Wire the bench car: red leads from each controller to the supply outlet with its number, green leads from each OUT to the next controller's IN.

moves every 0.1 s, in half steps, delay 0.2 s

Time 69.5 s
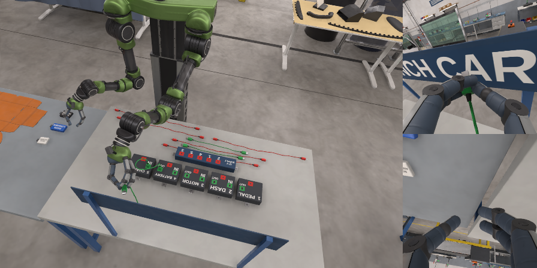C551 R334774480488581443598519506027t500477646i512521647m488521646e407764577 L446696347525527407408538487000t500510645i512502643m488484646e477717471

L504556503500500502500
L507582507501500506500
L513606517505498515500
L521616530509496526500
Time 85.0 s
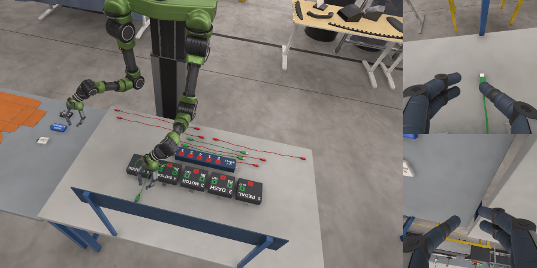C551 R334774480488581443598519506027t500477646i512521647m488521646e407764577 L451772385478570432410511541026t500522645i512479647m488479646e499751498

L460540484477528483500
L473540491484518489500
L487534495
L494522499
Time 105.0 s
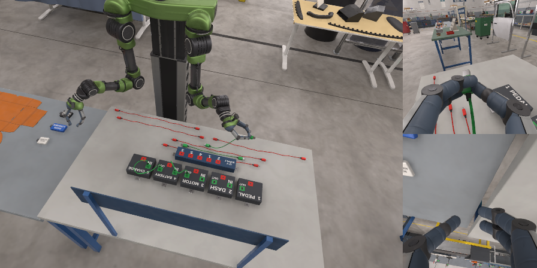C551 R334774480488581443598519506027t500477646i512521647m488521646e407764577 L580730439583527452447516417000t500510643i512502642m488484647e512765542

L465368459475512483500
L463368458476512485500
L462370456476512485500
L458372453476512487500
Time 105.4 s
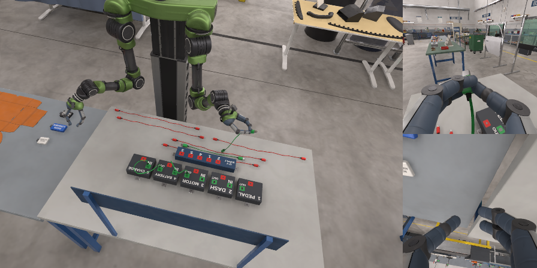C551 R334774480488581443598519506027t500477646i512521647m488521646e407764577 L576713433582515445444510418000t500510644i512502642m488485647e516764532

L453376446478514488500
L447382439480516488500
L439396427484516489500
L432410418489518492500
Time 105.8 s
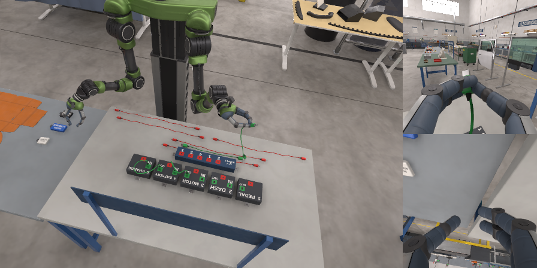C551 R334774480488581443598519506027t500477646i512521647m488521646e407764577 L569691424579500438439504421000t500510644i512502642m488485647e519760519

L426430406495518493500
L422448399501520494500m500522490
L419466395505520495500
L415476392509520496500
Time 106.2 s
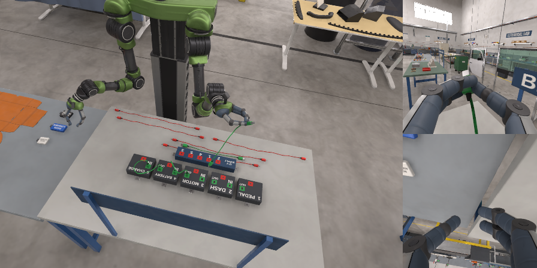C551 R334774480488581443598519506027t500477646i512521647m488521646e407764577 L561677414574492433433502426000t500510644i512502642m488485647e520755505

L413480393511520496500
L409482393511520494500t500485493i500506497m500525488
L406484394513518494500t500487494i500505498m500523489
L404486396513518494500i500504498
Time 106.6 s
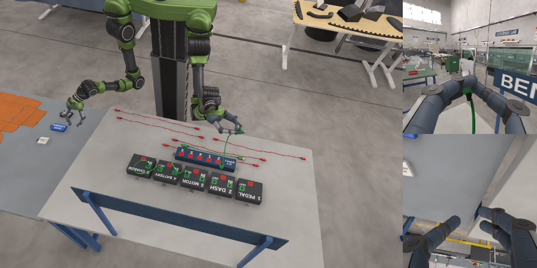C551 R334774480488581443598519506027t500477646i512521647m488521646e407764577 L547672395566493425425507434000t500510644i512502642m488485647e517748493

L404488398515518495500t500485493i500505497m500525488
L401490399516518493500t500481491i500508495m500528486
L401496401518518493500t500478488i500511494m500530484
L398504405520518494500t500475485i500513492m500533481
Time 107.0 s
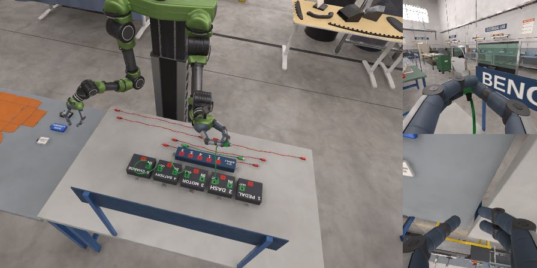C551 R334774480488581443598519506027t500477646i512521647m488521646e407764577 L532670378558497419420513442000t500510644i512503642m488485647e512740483

L397518409522516492500t500472483i500514491m500536479
L397530413524516492500t500471482i500515490m500537478
L398544417528516491500
L401556422530516492500
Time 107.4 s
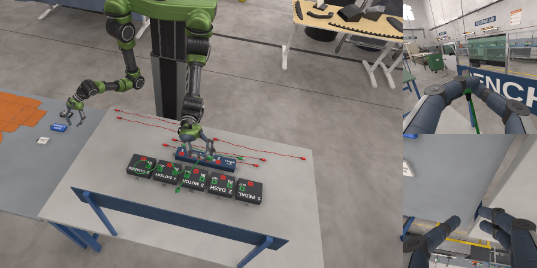C551 R334774480488581443598519506027t500477646i512521647m488521646e407764577 L517670363551503414416522451000t500509643i512506641m488485647e506731474

L403570430531514490500
L406580437532514490500
L407586443532514490500
L412586448532514490500
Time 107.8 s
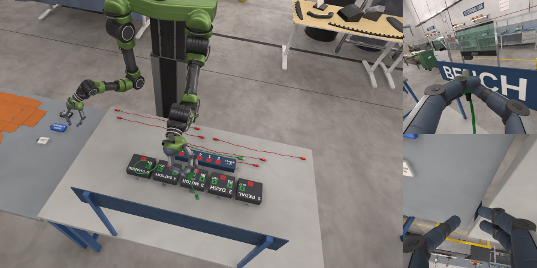C551 R334774480488581443598519506027t500477646i512521647m488521646e407764577 L502679350545514412414532461000t500509643i512506640m488485647e500724469

L426574459528512491500
L444558473524508492500m500538477
L466536485515506495500
L483516495
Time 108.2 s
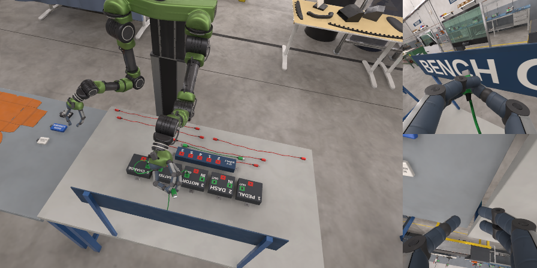C551 R334774480488581443598519506027t500477646i512521647m488521646e407764577 L488692341540526412414543473000t500509643i512506640m488485647e494717466

Lt500476487i500510493m500535480
Lt500482491i500506496m500531483
Lt500487495i500502499m500527487
Lt500491497i500499500m500524489
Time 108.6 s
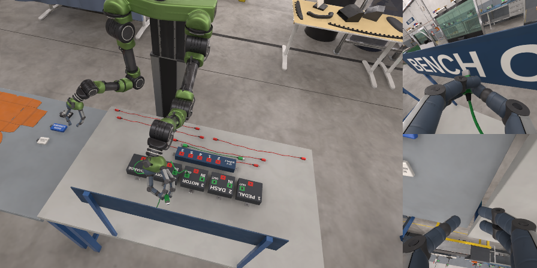C551 R334774480488581443598519506027t500477646i512521647m488521646e407764577 L483697339539531413414546478000t500509643i512506640m488485647e492714464

hold
hold
L502512502t500488495i500502499m500522489
L502530502498502502500
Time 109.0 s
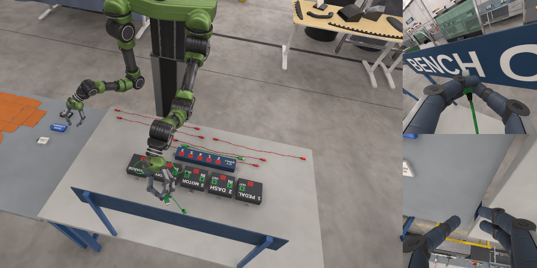C551 R334774480488581443598519506027t500477646i512521647m488521646e407764577 L483697338539531413414546479000t500511645i512504641m488485647e492714464

L504558503
L505582507499500506500
L513604519503496515500
L523618531507492526500
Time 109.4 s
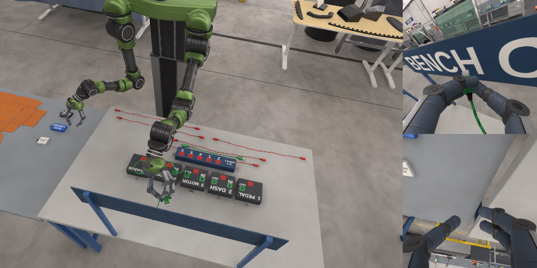C551 R334774480488581443598519506027t500477646i512521647m488521646e407764577 L483700338538531413414546479000t500511645i512504641m488486647e493716465

L534616543514490535500
L541606553518488542500
L544582557520488547500
L546562558521488547500
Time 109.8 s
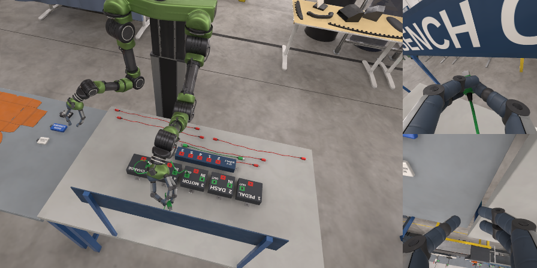C551 R334774480488581443598519506027t500477646i512521647m488521646e407764577 L485715341537536414411539478000t500511645i512504641m488486647e496726471

L546544556523486547500
L546536556526486546500
L548536556528486546500
L550536557530488545500
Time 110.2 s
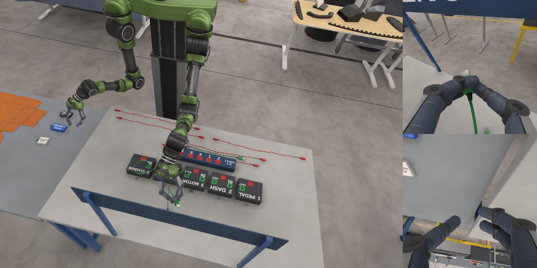C551 R334774480488581443598519506027t500477646i512521647m488521646e407764577 L492729350531554422405517474000t500511645i512504641m488486647e501733476

L551538555530488543500
L551538555533488541500
L549538552533486539500
L549540552535486539500
